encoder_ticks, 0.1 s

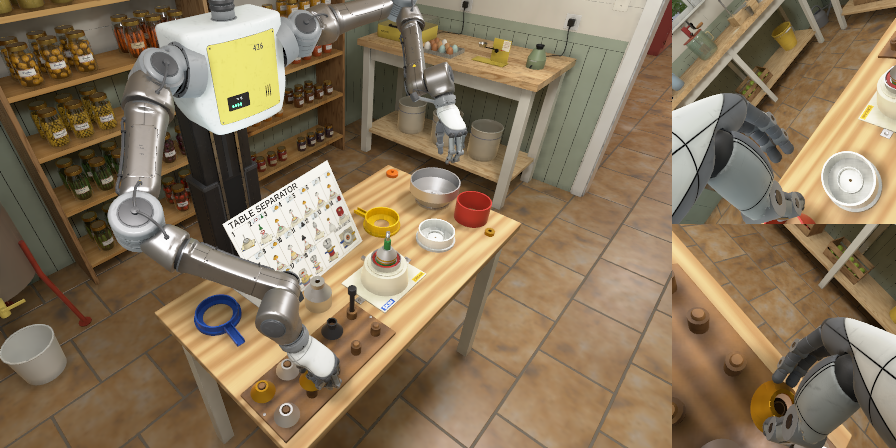R joints 45 47 -65 74 65 -45 19, 690 -316 68, -25 0 -97, 91 33 -24, 39, tips 14 20 134, 26 72 135, 7 79 136, -11 45 64. L joints 49 95 -79 125 50 -26 42, 542 407 282, 0 0 -100, -91 41 0, 42, tips 14 -21 134, 26 -80 135, 7 -80 135, -11 -44 71. Torso joints 869. Base. Camera 1123 -687 971, -54 56 -63, 72 69 -1
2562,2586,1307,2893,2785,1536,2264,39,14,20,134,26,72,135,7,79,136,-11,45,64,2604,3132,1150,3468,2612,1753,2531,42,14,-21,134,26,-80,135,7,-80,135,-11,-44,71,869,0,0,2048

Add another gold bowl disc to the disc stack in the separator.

2566,2594,1312,2982,2733,1492,2354,24,13,24,134,26,71,136,7,74,134,-11,45,64,2604,3132,1150,3467,2612,1753,2531,43,14,-22,134,26,-80,135,7,-80,135,-11,-44,70,869,0,0,2048
